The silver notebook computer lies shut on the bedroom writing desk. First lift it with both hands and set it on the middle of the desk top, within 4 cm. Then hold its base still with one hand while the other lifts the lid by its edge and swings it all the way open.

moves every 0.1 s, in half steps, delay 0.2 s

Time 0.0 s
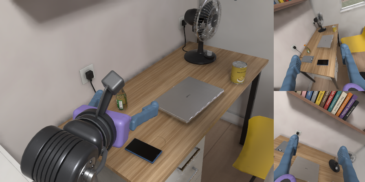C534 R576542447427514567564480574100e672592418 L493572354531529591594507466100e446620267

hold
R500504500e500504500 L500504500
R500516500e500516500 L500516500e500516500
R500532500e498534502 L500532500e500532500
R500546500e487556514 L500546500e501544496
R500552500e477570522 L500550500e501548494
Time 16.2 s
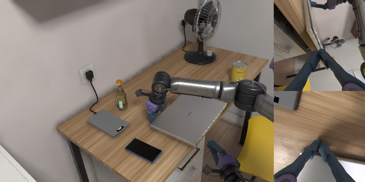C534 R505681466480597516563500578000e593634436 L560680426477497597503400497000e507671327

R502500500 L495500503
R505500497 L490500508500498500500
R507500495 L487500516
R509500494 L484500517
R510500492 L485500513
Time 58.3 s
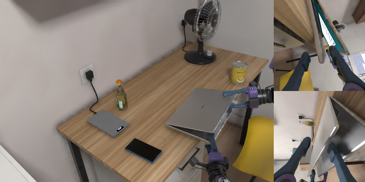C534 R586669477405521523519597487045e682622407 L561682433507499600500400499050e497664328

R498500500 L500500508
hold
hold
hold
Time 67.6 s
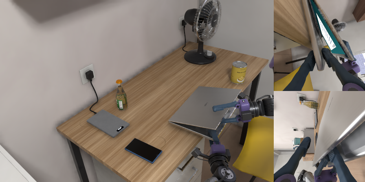C534 R569668452402520508519597487045e683622406 L565681440507499600503400499013e504662332

R500500500
hold
R500500500500500500460 L500498498497500493530
R500498500500500500460
R500498500500500500460
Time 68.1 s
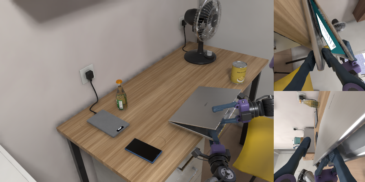C534 R569668451402520508519597487045e683622406 L565681440507499600503400499013e504662332

R500500498
R500502500500500500471
hold
hold
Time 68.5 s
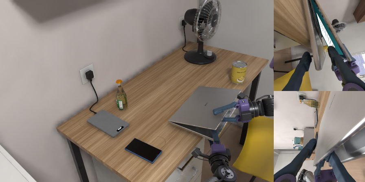C534 R569669451402520508519597487005e683622406 L565681440507500600500400500043e503662332

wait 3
R500496500
R500498500
R500498500
R500498500
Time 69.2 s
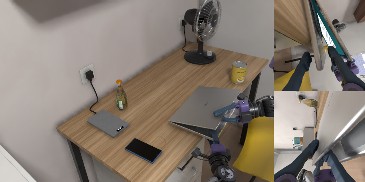C534 R569669451402520508519597487005e683622406 L565681440507500600500400500043e503663332

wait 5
R500496500
R499494504
R500492510500498502500
R500490518500496502500
R501492527500496500500
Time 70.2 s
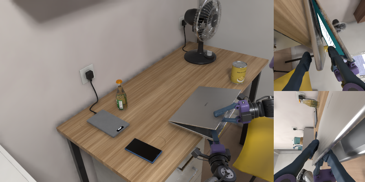C534 R569669451402520508519597487005e682622406 L565681440507500600500400500043e503663332

R499492536502494500500
R497494544502494500500
R496496550502494500500
R496496554502494500500
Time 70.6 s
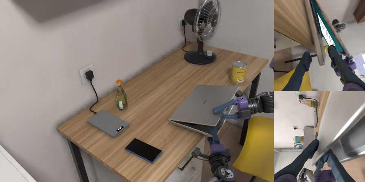C534 R569668457402520502520597487005e679622411 L565681440507500600500400500043e503663332

R490496561502494500500
R485496566502496500500
R480498571502498500500
R473498574
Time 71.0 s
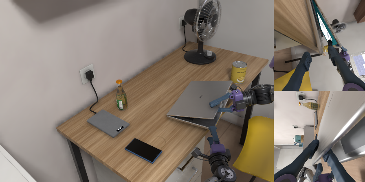C534 R568668469402520496520597488005e670623420 L565681440507500600500400500043e503663332

R463498574502504500500
R455498573502510500500
R453500566502514500500e447502530
R450500558502516500500e450502527
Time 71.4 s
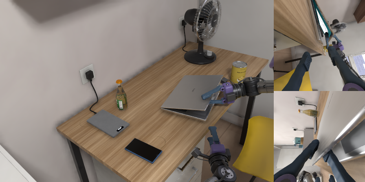C534 R561669484402520497520597489005e657625429 L565681440507500600500400500043e503663332

R449502551500518500500e455504522
R451504541500520500500
R457504534500518500500
R462506527500514500500
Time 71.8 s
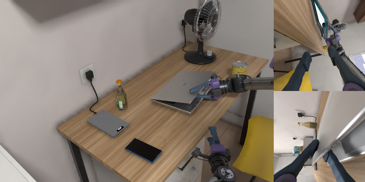C534 R551669495402520507519597487005e649625433 L565681440507500600500400500043e503662332

R470506519500512498500
R480506510500508498500
R488506508
hold
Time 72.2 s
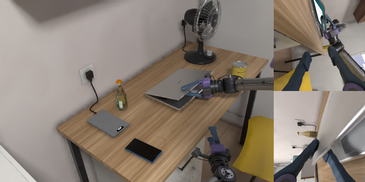C534 R542669501404520520517597484005e644627435 L565681440507500600500400500043e503662332

R498506502
hold
hold
R498506502500500498539
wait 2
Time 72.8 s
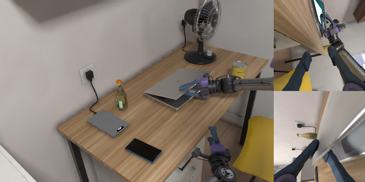C534 R541669502404520520517597484005e643627435 L565681440507500600500400500043e503662332

R498504498500500500500
hold
R502502498
hold
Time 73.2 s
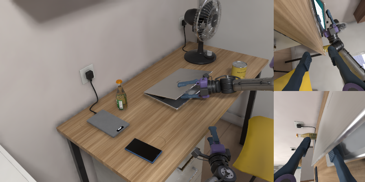C534 R541669502404520521517597484045e643627435 L565681440507500600500400500043e503662332

hold
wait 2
R506500499
R513498496
R522494494
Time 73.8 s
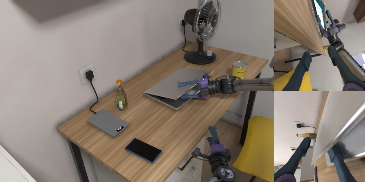C534 R542669502404520521517597484045e643627435 L565681440507500600500400500043e503662332

R530492494
R536492493
R540490492
R540490492
